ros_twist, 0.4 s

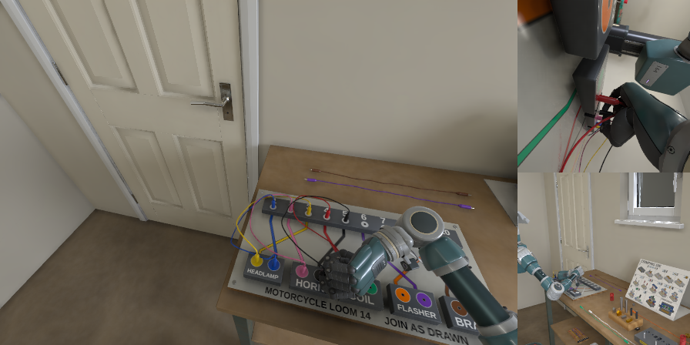R 357 -60 898, 5 88 -47, -99 10 7, 0, tips 13 40 104, 18 58 110, 7 45 62, -10 43 56, -22 42 51. Base. Camera 130 17 1391, 70 18 -69, 24 -97 0

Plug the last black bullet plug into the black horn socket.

twist: {linear: {x: 0.003, y: -0.001, z: -0.009}, angular: {x: 0.01, y: 0.02, z: 0.00}}
gripper: {position: 0.000}
thumb: {thumb_x: 0.000, thumb_y: 0.000, thumb_z: 0.000}
index: {index_x: 0.000, index_y: 0.000, index_z: 0.000}
middle: {middle_x: 0.000, middle_y: 0.000, middle_z: 0.000}
ring: {ring_x: 0.000, ring_y: 0.000, ring_z: 0.000}
little: {little_x: 0.000, little_y: 0.000, little_z: 0.000}
cmd_vel: {linear: {x: 0.000, y: 0.000}, angular: {z: 0.000}}
